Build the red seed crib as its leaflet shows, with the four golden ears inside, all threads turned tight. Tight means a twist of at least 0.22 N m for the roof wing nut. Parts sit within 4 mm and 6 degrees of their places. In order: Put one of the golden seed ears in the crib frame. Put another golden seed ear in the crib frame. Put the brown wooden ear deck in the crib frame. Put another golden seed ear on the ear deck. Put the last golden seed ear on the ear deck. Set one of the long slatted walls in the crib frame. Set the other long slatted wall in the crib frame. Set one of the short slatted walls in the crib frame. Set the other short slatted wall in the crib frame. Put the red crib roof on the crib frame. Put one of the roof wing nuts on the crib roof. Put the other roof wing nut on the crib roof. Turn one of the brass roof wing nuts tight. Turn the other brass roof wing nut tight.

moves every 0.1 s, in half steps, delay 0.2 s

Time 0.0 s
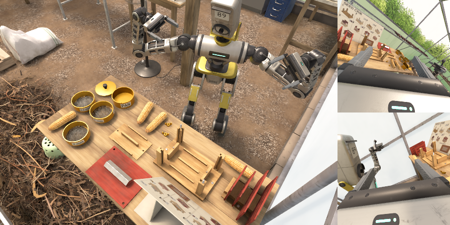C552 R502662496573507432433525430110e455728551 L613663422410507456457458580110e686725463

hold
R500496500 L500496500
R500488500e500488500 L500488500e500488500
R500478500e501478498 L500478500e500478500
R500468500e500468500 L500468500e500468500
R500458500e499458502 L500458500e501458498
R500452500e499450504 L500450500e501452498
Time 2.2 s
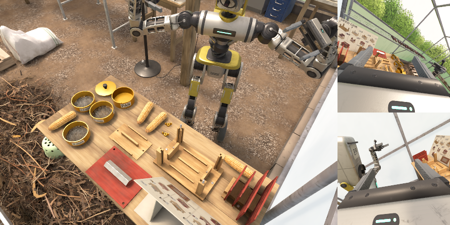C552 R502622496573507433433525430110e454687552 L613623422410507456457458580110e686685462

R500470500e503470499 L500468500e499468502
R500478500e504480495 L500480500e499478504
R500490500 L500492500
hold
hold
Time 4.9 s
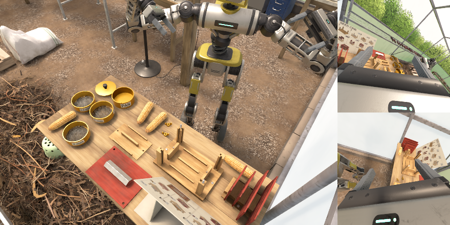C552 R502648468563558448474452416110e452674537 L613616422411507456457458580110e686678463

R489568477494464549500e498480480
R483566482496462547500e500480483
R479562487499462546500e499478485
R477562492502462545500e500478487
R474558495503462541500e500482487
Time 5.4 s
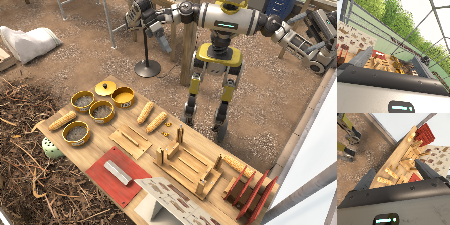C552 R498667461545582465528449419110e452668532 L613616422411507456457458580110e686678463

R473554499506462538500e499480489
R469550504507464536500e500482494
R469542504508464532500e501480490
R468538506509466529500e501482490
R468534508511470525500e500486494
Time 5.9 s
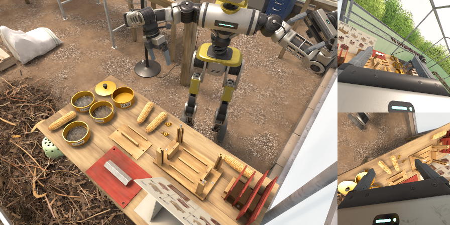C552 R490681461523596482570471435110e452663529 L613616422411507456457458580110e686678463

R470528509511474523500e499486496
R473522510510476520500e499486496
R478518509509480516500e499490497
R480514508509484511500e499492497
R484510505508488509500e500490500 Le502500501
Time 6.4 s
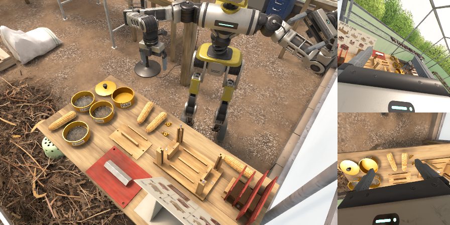C552 R482689464505600496588493453110e452659528 L613616422410507456457458580110e686678463

R488508504504492506500
R493504502503494503500
R497502501501498503500
hold
hold
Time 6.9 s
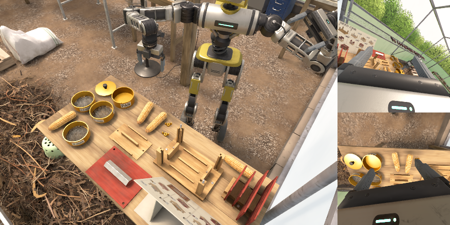C552 R479691465500600500591500460110e452658528 L613616422410507456457458580110e686678463

hold
R495518490
R490540480
R486562468
R480578459500500500460
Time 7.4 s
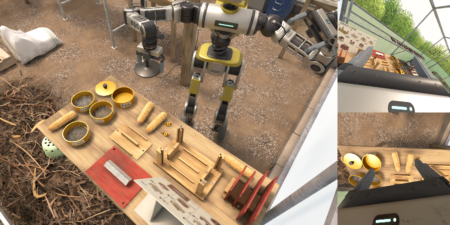C552 R478695463500600500591500459110e452659527 L613616422410507456457458580110e686678463

R479588455500500500460
R478590452498500499460
R478590452498500499474
R478590452
R479584455
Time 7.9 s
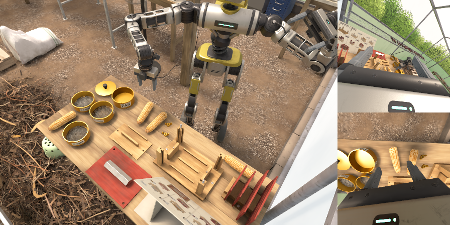C552 R472719451501600500591500459065e455667520 L613616422411507456457458580110e686678463

R482576460
R487556470
R492536480
R495516490
hold
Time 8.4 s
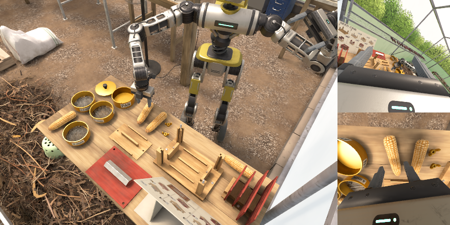C552 R468737441501600500591500459054e459674512 L613616422411507456457458580110e686678463

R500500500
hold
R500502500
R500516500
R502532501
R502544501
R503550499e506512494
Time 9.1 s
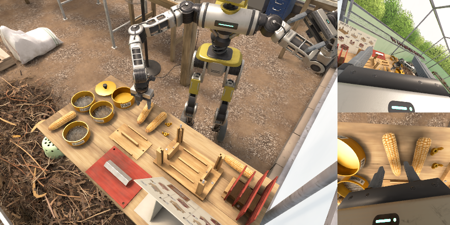C552 R468740441500600500591500459054e460676512 L613616422410507456457458580110e686678463

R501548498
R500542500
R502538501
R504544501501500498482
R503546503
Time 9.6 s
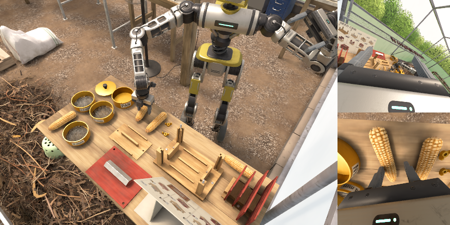C552 R468749441499600499591501459055e461678510 L614616422410507456457458580110e686678463

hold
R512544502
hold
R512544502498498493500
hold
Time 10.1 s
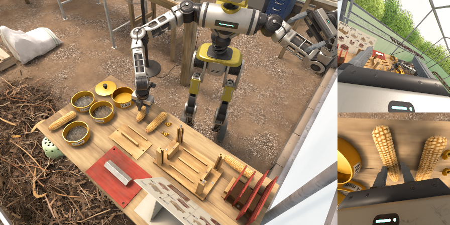C552 R467749441497600501591503458038e461678510 L614616423410507456458458580110e686678463

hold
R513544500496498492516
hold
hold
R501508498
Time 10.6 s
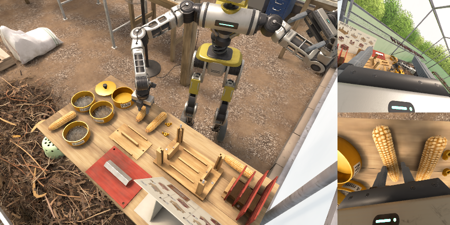C552 R468751441497600501591503459054e462680509 L614616422410507456457458580110e686678463

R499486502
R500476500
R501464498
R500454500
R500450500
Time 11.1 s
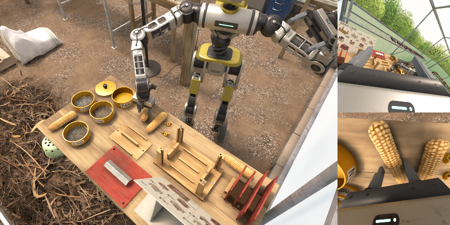C552 R468752441500600499591500459054e461678511 L613616422411507456457458580110e686678463

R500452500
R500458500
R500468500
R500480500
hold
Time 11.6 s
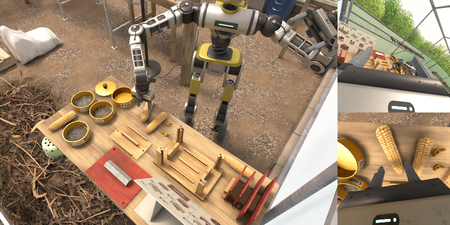C552 R468739441500600499591500459054e459674512 L613616422410507456457458580110e686678463

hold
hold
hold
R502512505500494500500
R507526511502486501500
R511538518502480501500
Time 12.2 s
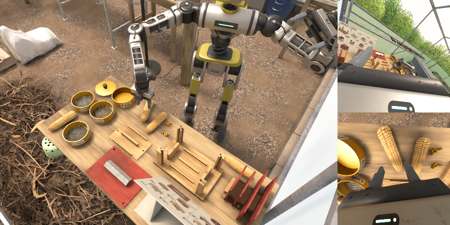C552 R469738441500600499592500461054e459674513 L613616422410507456457458580110e686678463

R512548519501478498500
R508552513501484498500
R502552505
R501542503500498500500
R500528500
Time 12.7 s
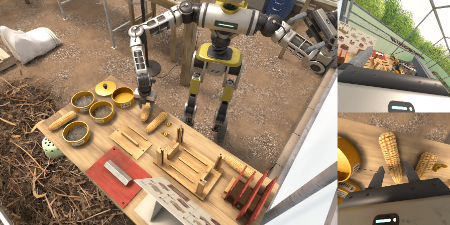C552 R471751445500600500597500475054e459678514 L613616422410507456457458580110e686678463

R500514500
hold
hold
R500500500500500500482
hold
hold
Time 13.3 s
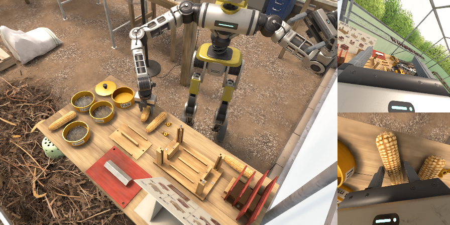C552 R471755445500600500597500475054e460680513 L613616422410507456457458580110e686678463

hold
hold
R500500500500500500493
R500500500500500500504
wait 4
R500478500
R500454500
R501432498
R500426500
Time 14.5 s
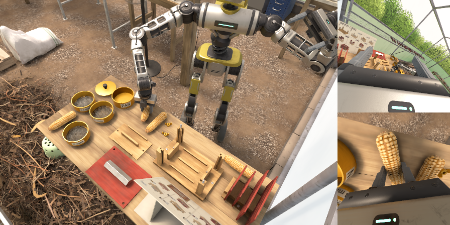C552 R471752445500600500597500475041e459678514 L613616422410507456457458580110e686678463

R500438500
R500458500
R500478500
hold
hold
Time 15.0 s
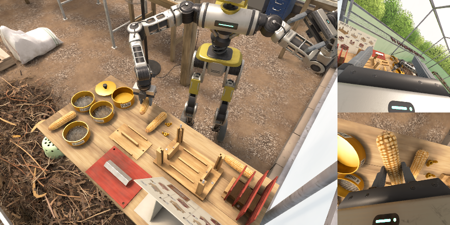C552 R471736445500600500597500475041e457673515 L613616422410507456457458580110e686678463

hold
B502500497
B508500487
B516500473
R498502499 L495502496 B524499460
R497502501 B530498449
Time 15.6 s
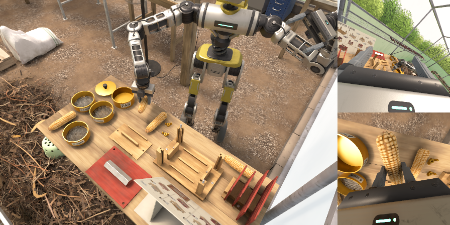C552 R466736446500600500596500471041e456673517 L608616418409507460461458582110e682678456

B535498440
R497500501 B539498433
L498500499 B542498429
R498500499500502500500 B543497428
B541497430
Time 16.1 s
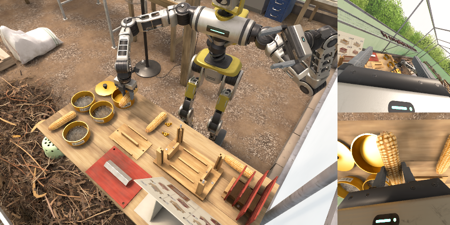C552 R439736458500600500586500450041e446673530 L570616396402507482481458589110e652678416

B538497435
B534498443
R502498501 B528499452
B521499463
B514499476
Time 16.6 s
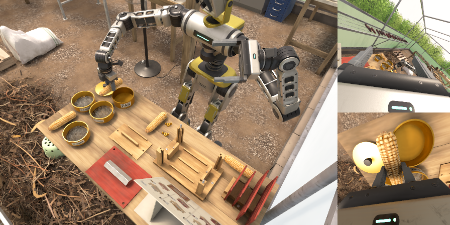C552 R416736476500600500571500430041e440673544 L528616385400507506502458590110e613678385

R503498499 L506498502
R501498496500498500500 B502500505
B505501519
B511501532
R499500496 L499502496 B517501543
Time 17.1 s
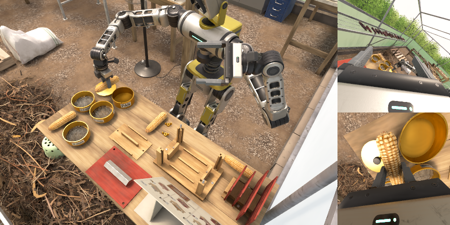C552 R412736475500600500571500429041e437673542 L523616383401507508504458591110e607678381

L501502496 B520501553
B523501562
R501498498 L503500499 B525501569
R501500498 B526502572
B526502573
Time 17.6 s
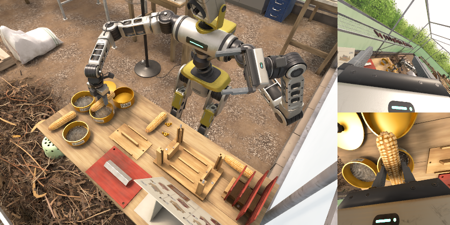C552 R413736436501600500584500446041e423673507 L542616370401507486485458589110e624678386

R502498501499500502500 B525502571
B524501566
B521501560
B518501551
R499498502 B514501540
